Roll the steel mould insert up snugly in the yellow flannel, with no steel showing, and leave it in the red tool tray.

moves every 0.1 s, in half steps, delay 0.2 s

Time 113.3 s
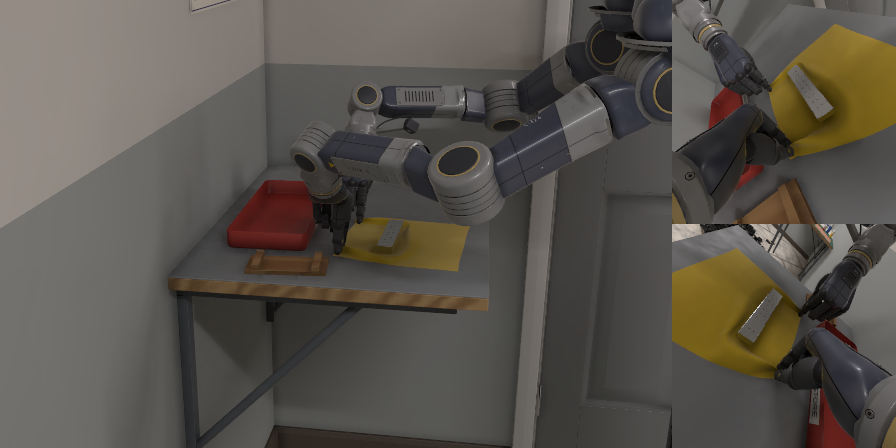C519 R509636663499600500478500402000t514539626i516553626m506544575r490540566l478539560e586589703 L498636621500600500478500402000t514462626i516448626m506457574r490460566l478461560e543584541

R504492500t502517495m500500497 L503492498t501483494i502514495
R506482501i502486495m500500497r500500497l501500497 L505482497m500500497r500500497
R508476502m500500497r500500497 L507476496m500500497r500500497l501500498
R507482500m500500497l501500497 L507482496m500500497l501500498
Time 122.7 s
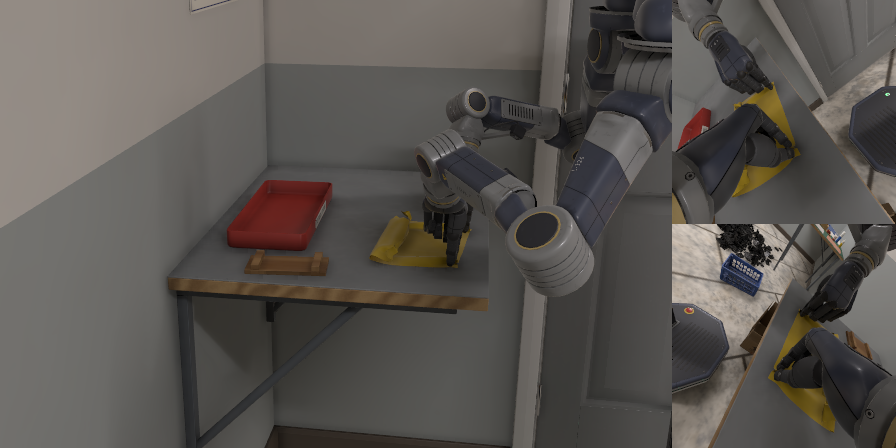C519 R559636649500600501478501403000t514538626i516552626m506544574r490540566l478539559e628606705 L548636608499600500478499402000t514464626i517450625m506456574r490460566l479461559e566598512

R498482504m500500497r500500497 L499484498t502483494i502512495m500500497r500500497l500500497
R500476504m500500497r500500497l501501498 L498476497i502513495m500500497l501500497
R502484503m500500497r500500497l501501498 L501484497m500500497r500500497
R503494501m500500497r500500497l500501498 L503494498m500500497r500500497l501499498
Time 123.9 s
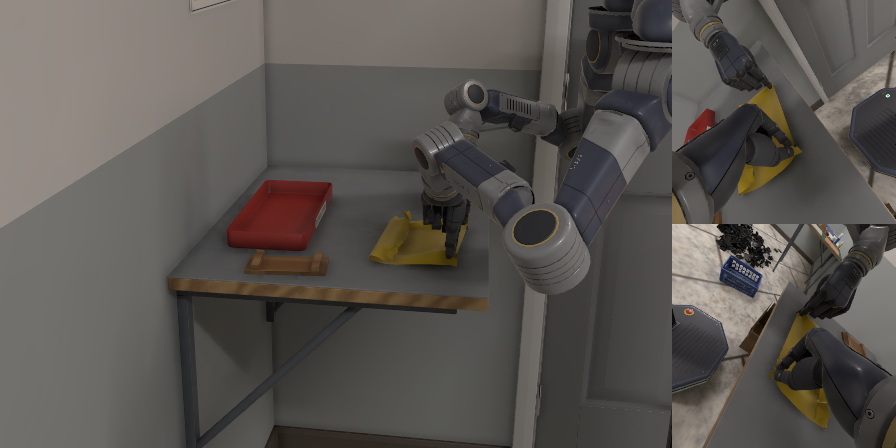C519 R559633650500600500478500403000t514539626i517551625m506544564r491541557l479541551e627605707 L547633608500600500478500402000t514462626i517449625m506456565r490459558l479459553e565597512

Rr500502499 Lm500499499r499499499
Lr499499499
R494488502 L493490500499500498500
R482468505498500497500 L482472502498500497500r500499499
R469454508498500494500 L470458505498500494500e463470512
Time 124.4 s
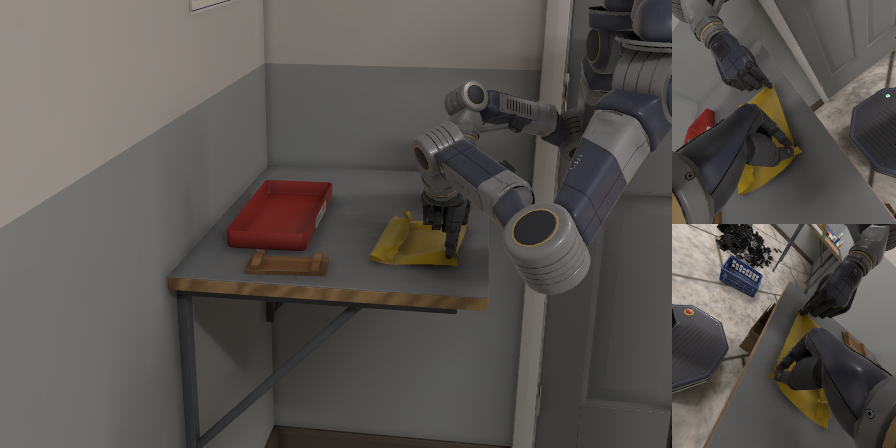C519 R559633650500600500478500403000t514539626i517551625m506545563r490543556l478542551e627605707 L547633608500600500478500402000t514462626i517449625m506455563r490458556l478458551e565597512

R459448510500500493500 L461452506498500494500e458464515
R453446512498500494500 L455452508500500496500e458464520
R450448511498500494500 L453452512500500496500
R444456512500500496500 L448458512498500494500
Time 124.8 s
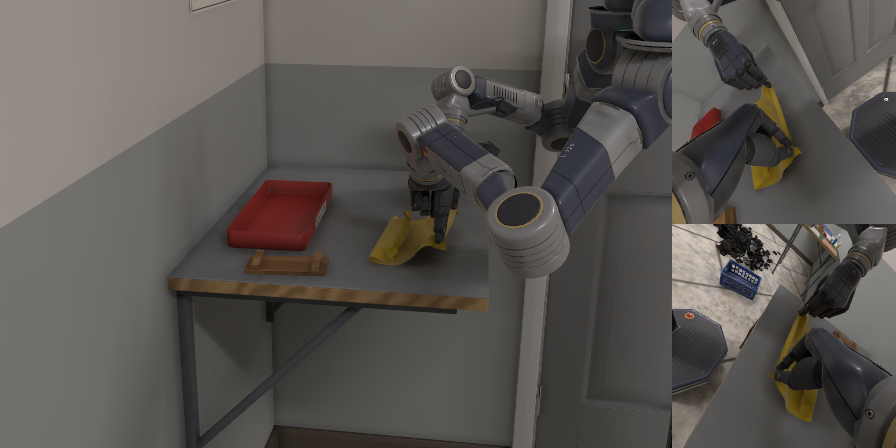C519 R552624652504600500478500403000t514539626i517551625m506545563r490543556l478542551e617600710 L541625609504600499478500402000t514462626i517449625m506455563r490457556l478458551e558591515

R438466514500500496500e438456507 L444468512498500494500
R433476515498500497500e441458500 L439478513500500496500
R432488516500500496500 L437488512500500496500
R432500516498500494500 L435500513498500494500
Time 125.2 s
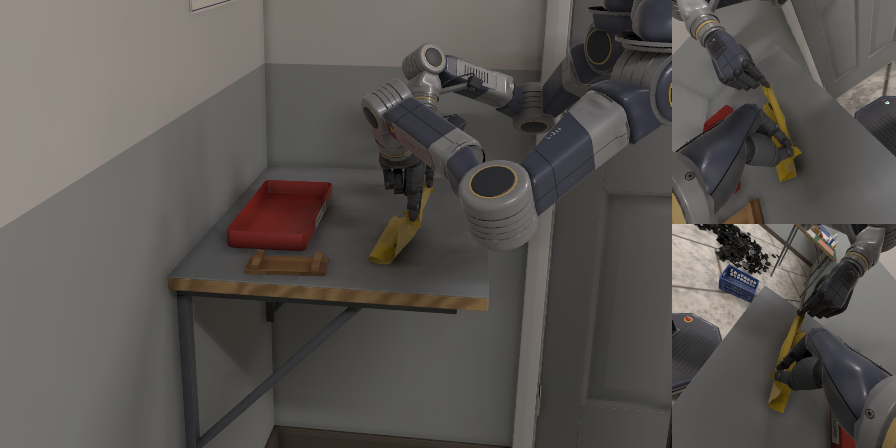C519 R540615655508600498478500402000t514539626i517551625m506545563r490543556l478542551e602591713 L529616611508600498478500402000t514462626i517449625m506455563r490457556l478458551e549584521

R433512515498500494500 L437510512498500494500
R438524514498500494500 L441520512498500494500
R444534512498500494500 L447530510498500494500
R453540512500500496500 L454536510498500494500e484488546
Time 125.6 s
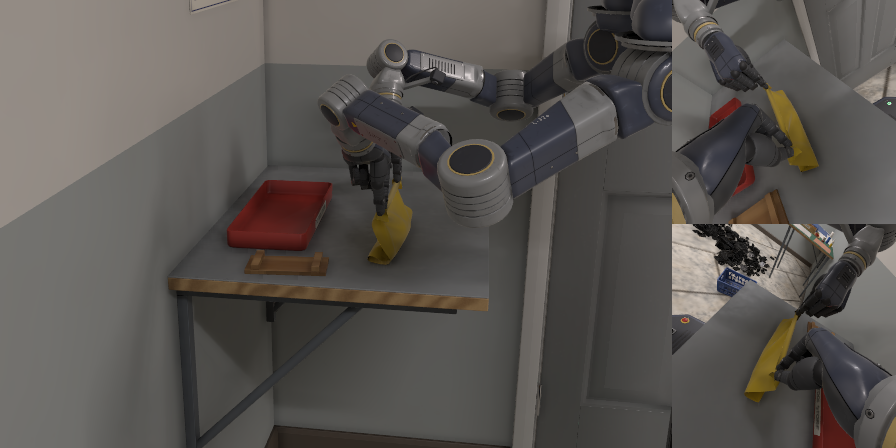C519 R524614658513599497478500402000t514539626i517551625m506545563r490543556l478542551e590584710 L515616615513599497478500403000t514462626i517449625m506455563r490457556l478458551e543580530

R460542509501500497500 L464538507
R471540507501500497500e474492479 L473538506499498498500
R483536504 L483536504
R489532502 L489532502
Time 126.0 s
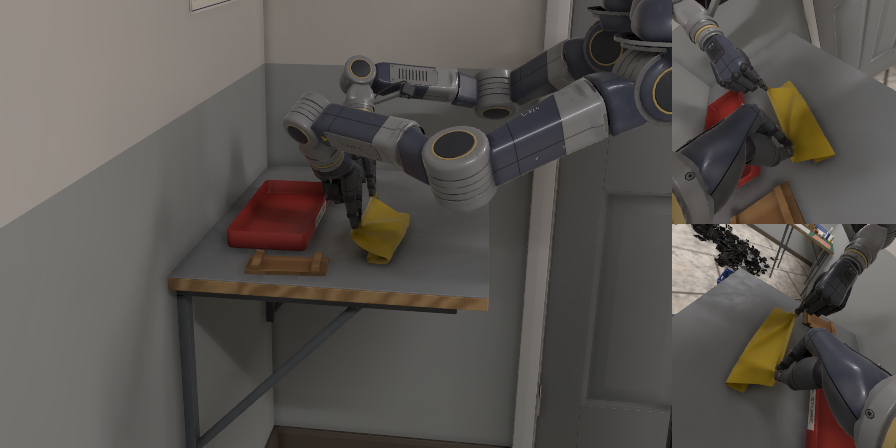C519 R513623661518598496478500402000t514539626i517551625m506545563r490543556l478542551e581583704 L505623617518598496477500403000t514462626i517449625m506455563r490457556l478458551e540578540

R492532503 L493528500
R496524500 L494520499
L499510498
R500500500
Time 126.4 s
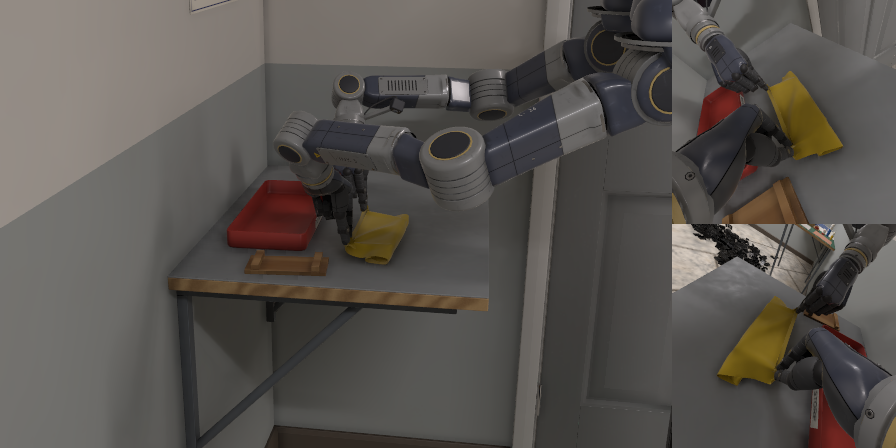C519 R510631661519598496478500402000t514539626i517551625m506545563r490543556l478542551e578583701 L501631618519598496478500402000t514462626i517449625m506455563r490457556l478458551e540579544

hold
hold
hold
hold
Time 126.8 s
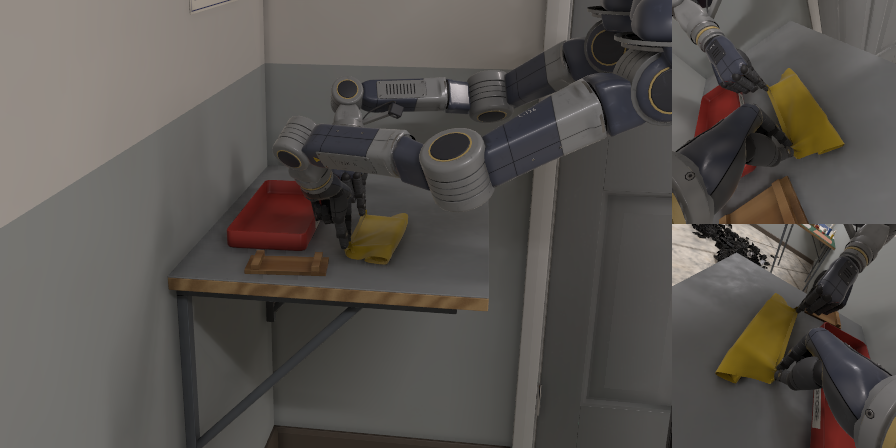C519 R509632662519598496478500402000t514539626i517551625m506545563r490543556l478542551e578583700 L501632618519598496478500402000t514462626i517449625m506455563r490457556l478458551e540580545

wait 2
R503496498t502514495i502490496m500500501r500500501 L502496499t502486495i502510496m500500501r500500501
R503494498t501505497i500499499m500499505r500499502l500499501 Lt501495497i500501499m500501505r500501504l501501503
R503494501t501494499i499511500m500498508r500498505l500499504 L502496499t501506499i499490500m500502510r500502509l501502507
R503494501t501491499i498517502m500500506r500498509l501498505 L502494499t501510499i498484501m500501507r500501506l500502505
R502486499t501489499i498520500m500500506l500499504 L502486499t501512500i499486500m500500503
R503478498500502500500t500493500i499509499m500500502 L503476498t500507500i499493500m500500502r500500502l500500502
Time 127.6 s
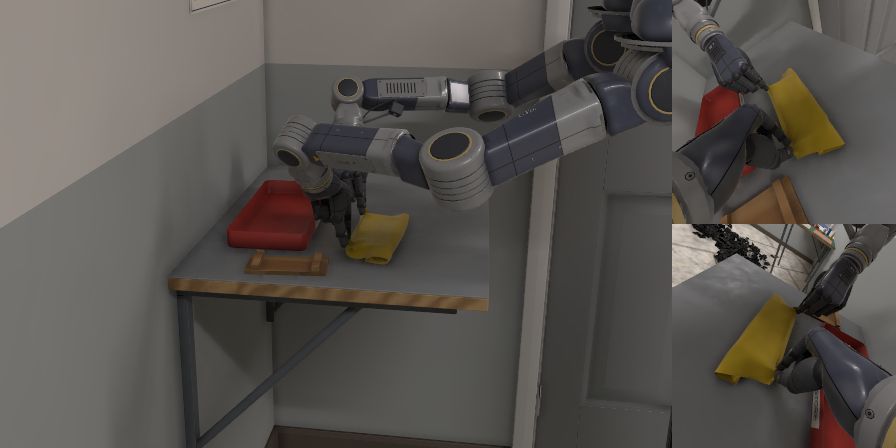C519 R509631662519598496478500402000t515537624i516554626m506543569r490541559l478541553e578583700 L501632618519598496478500402000t515463624i516444625m506457570r490459562l479460556e540579545

R509468496502506506500t500498500i500501499m500500502r500500502l500500502 L502464492500502504500m500500502
R513464494504510509500m500500502 L502454482502502511500i500501500r500500502
R514474489504522507500i500498500e530506524 L517454463503500512500m500500502r500500502l500500501e507494441
R514488481503532505500l500500502e533512522 L532458443504500514500r500501501
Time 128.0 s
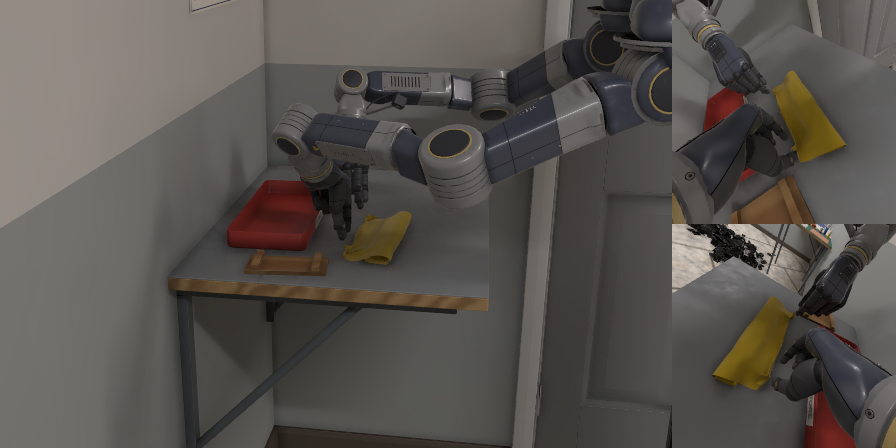C519 R510627661517599496476500403013t515528624i515567625m507543572r490541566l478540556e579583702 L501627617517598496478500403012t515472624i515434626m506457572r490459564l478460558e540578543

R515496479502536503500 L542464432504500514500r500501501
R512498478504536502500 L545468430503500512500l501501501
R511500481504536502500l501499501 L539474439502500511500
R513502480502536503500 L532480453501500509500
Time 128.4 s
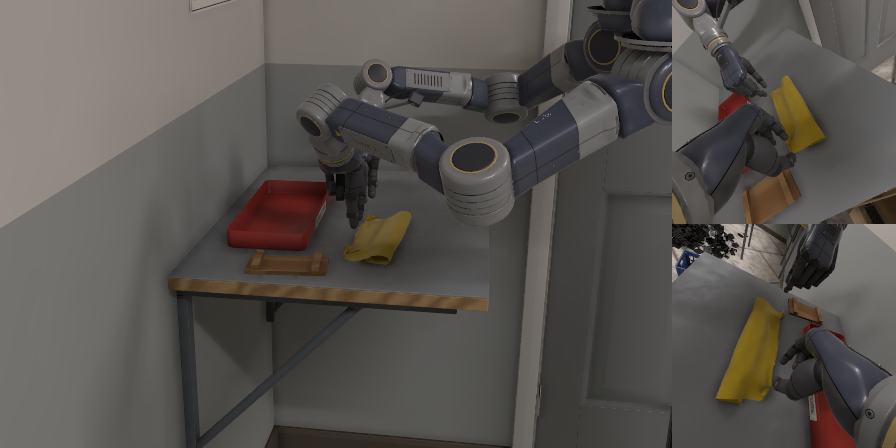C519 R513624658512599496453502412011t515528624i515566625m507543574r490541566l478540559e587586707 L507617605505600499478500402012t515472624i515434626m506457574r490460566l478460559e544579526

R511502481502536503500 L519488474500500504500
R511500481503536501500
R511500481503536501500e515508505 L503498501
R511502481504536502500e512506504
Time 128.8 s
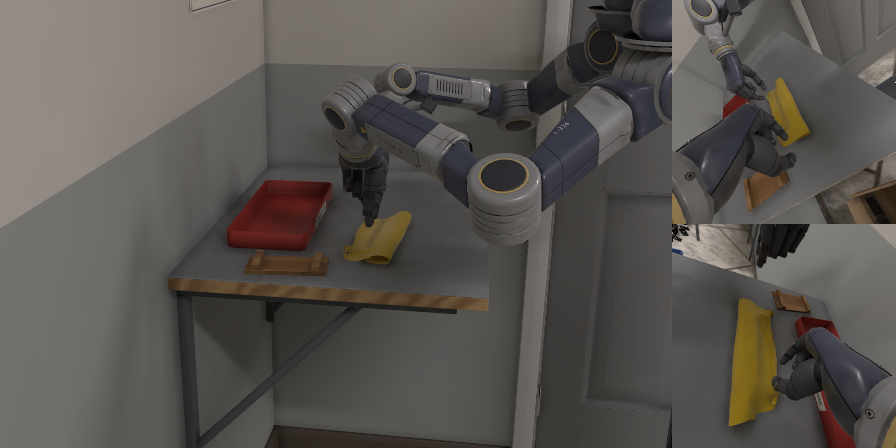C519 R515624653508600496431503428011t515528624i515566625m507543574r490541566l479539560e594590709 L512613596499600500478500402012t515472624i515434626m506457574r490460566l479461560e551581515

R513500480504536502500
R512500478502536503500
R512500478502536503500
R513500480503536501500 L502500499
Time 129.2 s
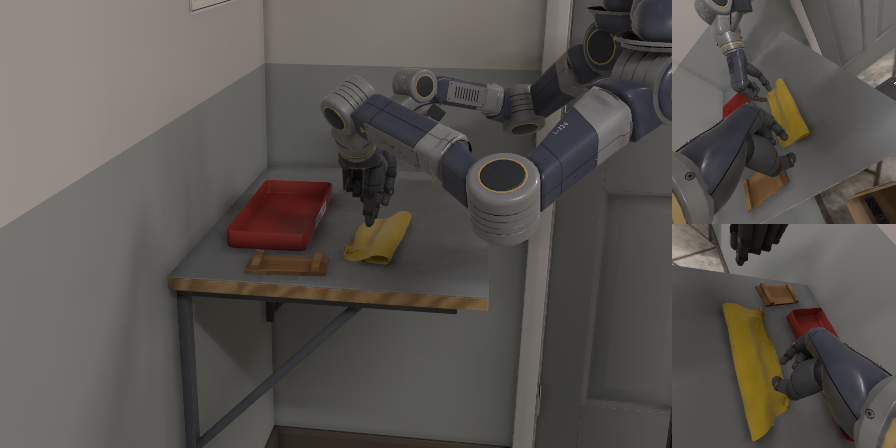C519 R517624649506600496414503449011t515528624i515566625m507543574r490541566l479539560e597592709 L512613597500600500478500402012t515472624i515434626m506457574r490460566l479461560e551581515

R513502480503538501500
R511502481504538502500
R512500478504536502500e483508480
R512500478504536502500e477506479
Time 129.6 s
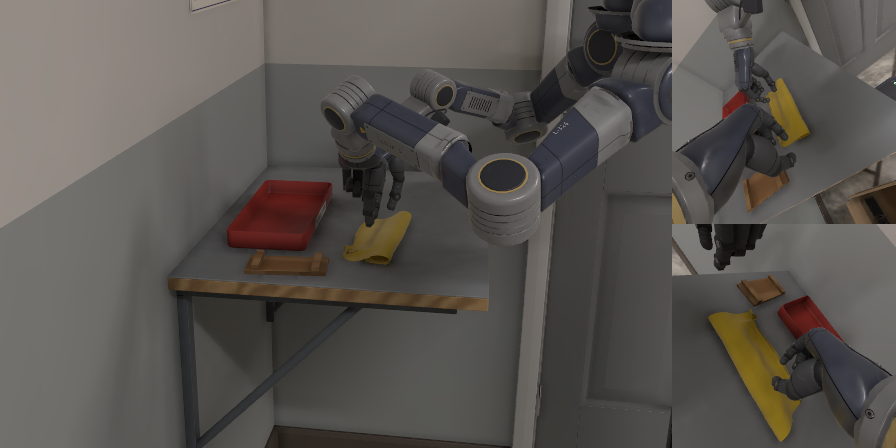C519 R518625645504600497404503472011t515528624i515566625m507543574r490541566l479539560e597596706 L512614596500600500478500402012t515472624i515434626m506457574r490460566l479461560e551581515

R512502478504536502500
R511502481504536502500
R511500481504536502500
R511498481501534502500
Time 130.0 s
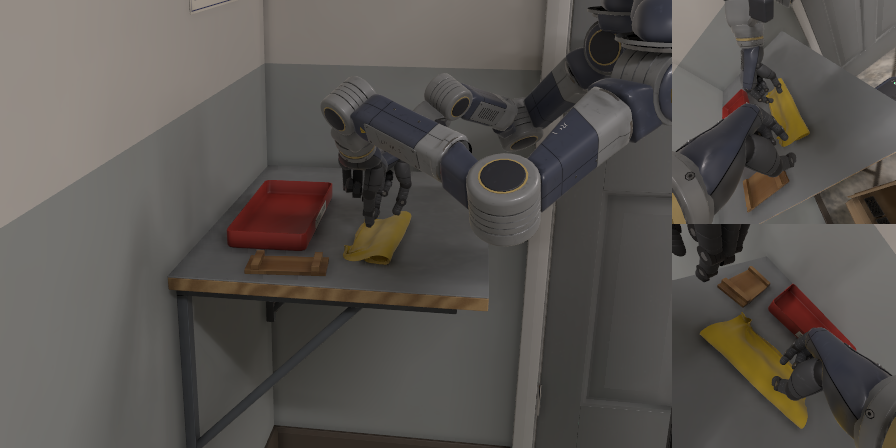C519 R521625641501600498400501499011t515528624i515566625m507543574r490541566l479539560e593598701 L512614596500600500478500402012t515472624i515434626m506457574r490460566l479461560e551581515

R509498487501522502500
hold
hold
hold
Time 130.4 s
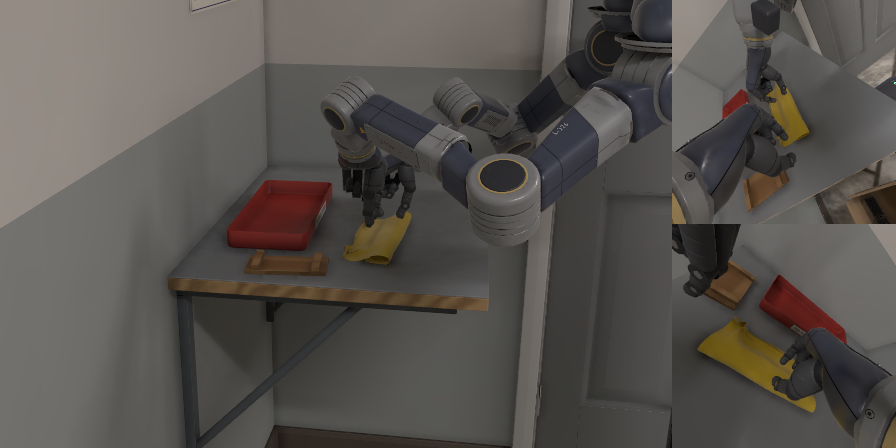C519 R522625637500600500402500522011t515528624i515566625m507543574r490541566l479539560e588600695 L512614596500600500478500402012t515472624i515434626m506457574r490460566l479461560e551581515

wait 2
Rt500496501i500506502m499500505
Rt499484502i501516502m499502520
Rt500471501i504530501m498522542
Rt500467498i508531498m498555545
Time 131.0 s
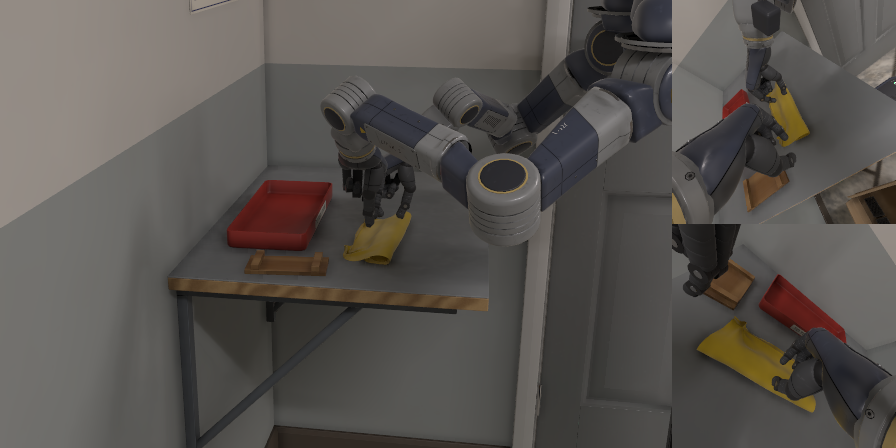C519 R522625637500600500403500522012t515528625i515567626m506543575r490541566l479539560e588600695 L512614596500600500478500402012t515472624i515434626m506457574r490460566l479461560e551581515

Rt501473496i506524496m501554530
Rt500485497i505512497m502540510
Rm502519500
hold
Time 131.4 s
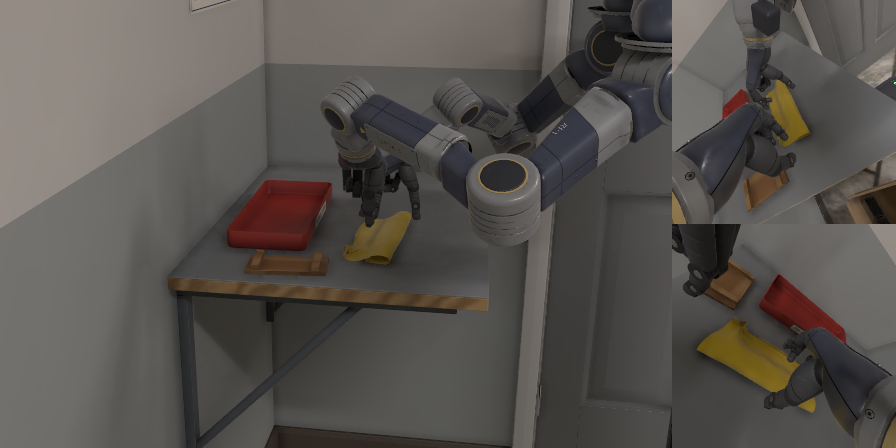C519 R522625637500600500403500522085t515494624i522601626m504588625r490541566l479539560e588600695 L512614596500600500478500402012t515472624i515434626m506457574r490460566l479461560e551581515

hold
hold
R503508501t500508501i500496501m500495500
R503516498t500516501i500488501m500487500
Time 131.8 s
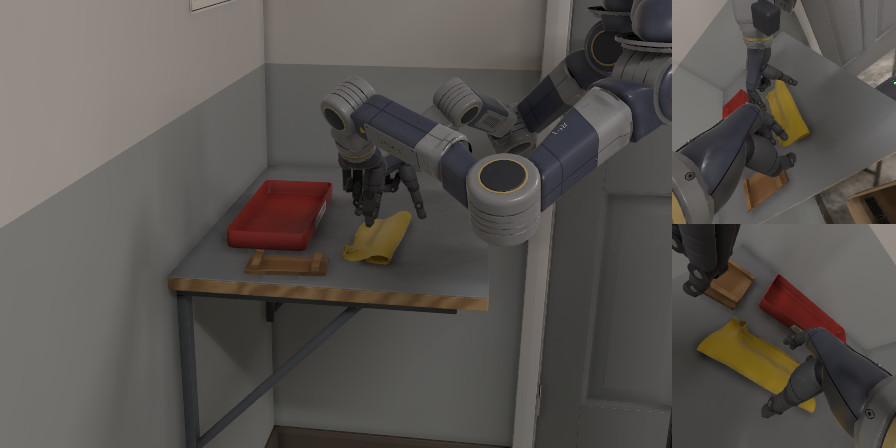C519 R522625637500600500403500522096t515488623i524606624m506606625r490541566l479539560e588600695 L512614596500600500478500402012t515472624i515434626m506457574r490460566l479461560e551581515

R503522498t500515501i500488501
R504524500t500512500i500488500m500488500e508504502
R503522501i500489500m500488500
R503520501500500500500t500503500i500495500m500498500
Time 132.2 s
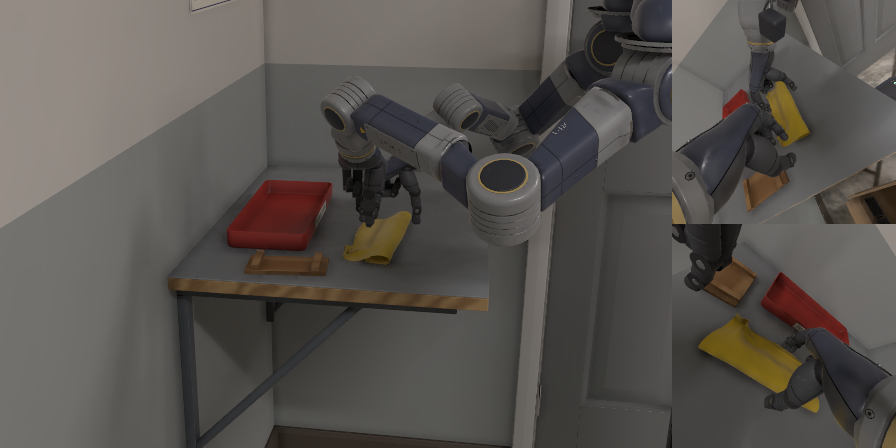C519 R522628637500600500402500522079t515501624i524595626m506596625r490541566l479539560e589602694 L512614596500600500478500402012t515472624i515434626m506457574r490460566l479461560e551581515

R503518501t500508500i500499500m500498500r500500499l500500499
R502518499t500503500i500498500m500497500r500499500l500500499
R502518499t500503500i500498500m500497500
R503514501t500506500i500495500m500495500r500500498l500500499
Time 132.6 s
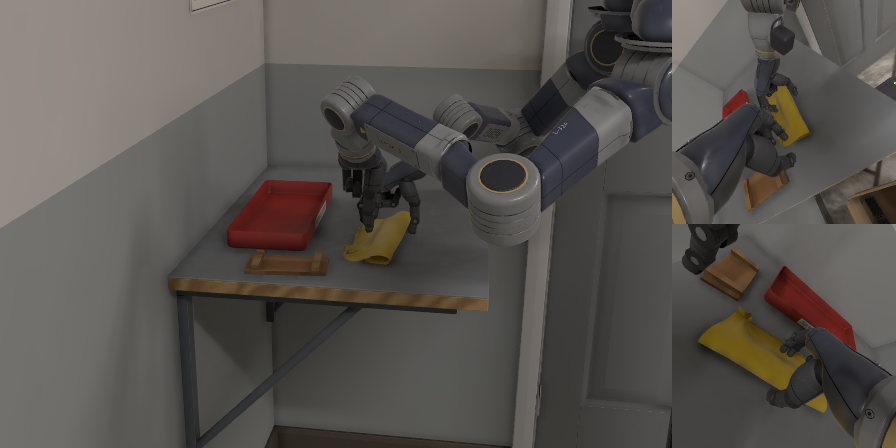C519 R523633637500600500403500522065t515507624i524586626m506588625r490541566l479539560e591603694 L512614596500600500478500402012t515472624i515434626m506457574r490460566l479461560e551581515

R503508501t500501500i500501500m500499500r500501500l500500501
Rt500505500i500498500m500497500r500501499l500501500
Rt500496500m500499500r500500501l500500501
Ri500499500
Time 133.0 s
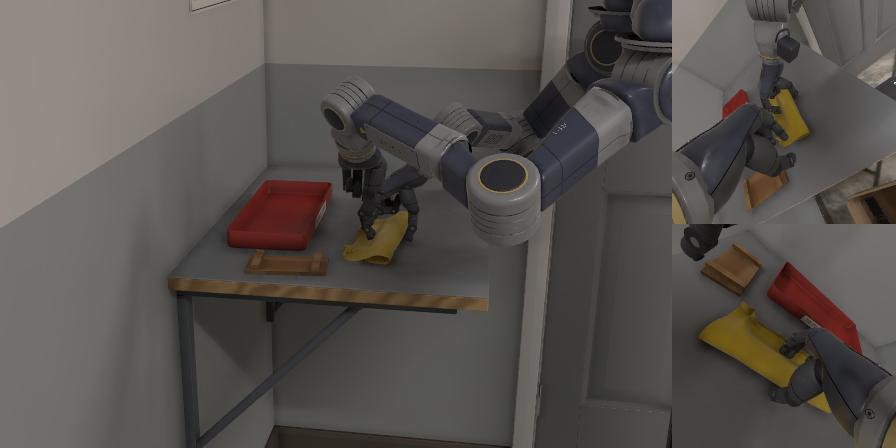C519 R523636637500600500403500522055t515514624i524584626m506584625r490540565l479539559e593604694 L512614596500600500478500402012t515472624i515434626m506457574r490460566l479461560e551581515

Rt500496500
hold
Rt500504500i500496500m500496500
Rt500505500i500495500m500495500
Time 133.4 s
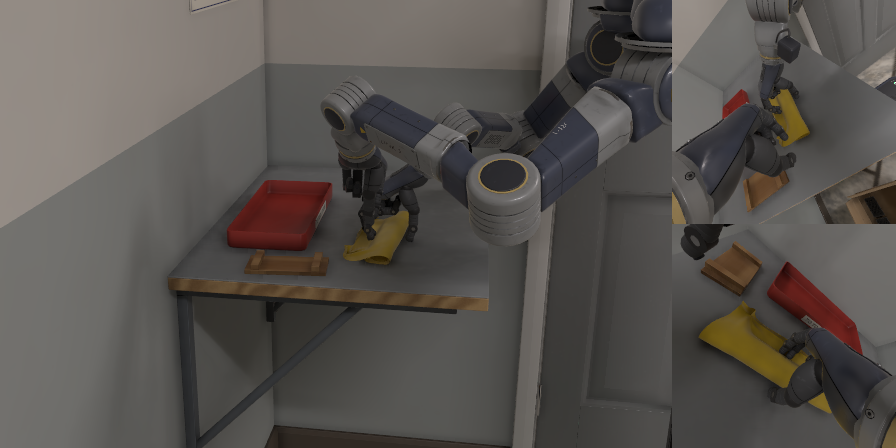C519 R523636637500600500403500522057t515511624i524583626m506583625r490540566l479539559e593604694 L512614596500600500478500402012t515472624i515434626m506457574r490460566l479461560e551581515

Rt500505500m500495500
Rt500504500i500495500m500495500
Rt500504500i500495500m500495500
Rt500504500i500495500m500495500
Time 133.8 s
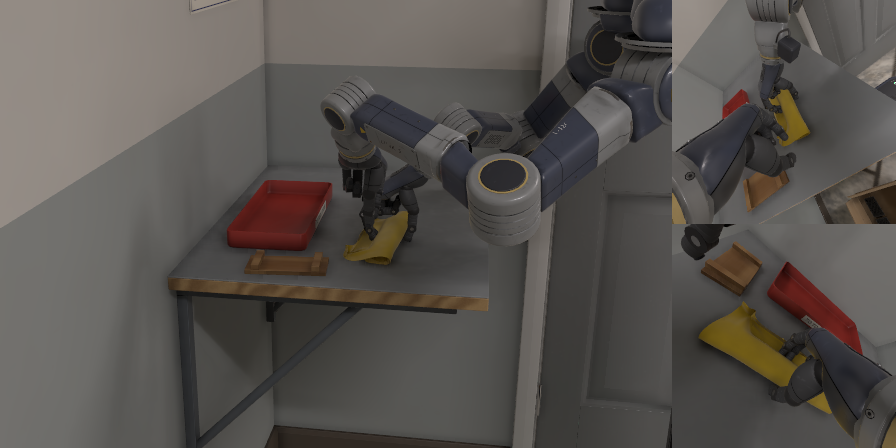C519 R523636637500600500403500522048t515515624i524579626m506578625r490540566l479539559e593604694 L512614596500600500478500402012t515472624i515434626m506457574r490460566l479461560e551581515

Rt500504500i500494500m500495500
Rt500504500i500494500m500495500
Rt500504500i500494500m500495500
Rt500504500i500494500m500495500
